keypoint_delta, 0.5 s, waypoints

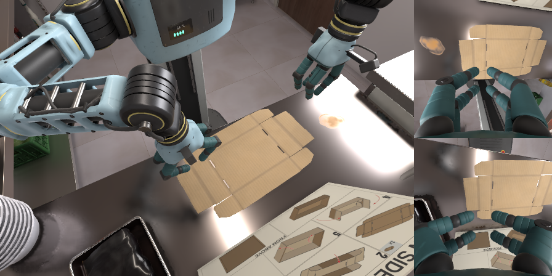R -63 433 202, 12 99 7, 85 -14 51, 23, tips 19 -20 109, 19 19 109, -19 19 109, -19 -20 109. L 217 410 372, -18 98 -11, -84 -21 -51, 12, tips 19 14 131, 19 -14 131, -19 -14 131, -19 14 131. Base. Camera 617, -6 86 50, 100 7 0

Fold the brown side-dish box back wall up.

R481626488497500499504499503t500500500i500500500m500500500r500500499 L524627516495498498503500503t500500500i500500500m500500500r500500500 B500500500
